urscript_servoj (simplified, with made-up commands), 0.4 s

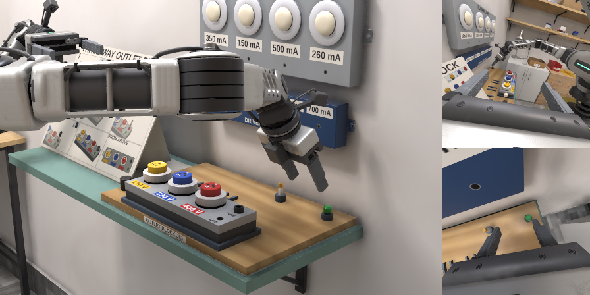R joints 97 52 -109 89 -107 55 48, 589 -297 96, 50 -2 -87, -3 -100 0, 66. L joints 21 42 11 109 -53 85 -46, 386 207 293, 8 -99 -7, -100 -8 1, 110. Torso joints 369. Camera -225 -1053 506, 60 74 -30, 78 -63 0
right: servoj([1.6999, 0.9013, -1.9082, 1.5611, -1.8749, 0.9514, 0.8348])
right: rq_move(101)
left: servoj([0.3658, 0.7250, 0.1959, 1.9022, -0.9322, 1.4835, -0.8058])
left: rq_move(0)
set_torso([0.369])

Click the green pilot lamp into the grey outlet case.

right: servoj([1.6338, 0.9583, -1.8834, 1.4209, -1.7242, 0.7392, 0.3930])
left: servoj([0.3634, 0.7236, 0.1960, 1.9020, -0.9332, 1.4841, -0.8082])
set_torso([0.370])
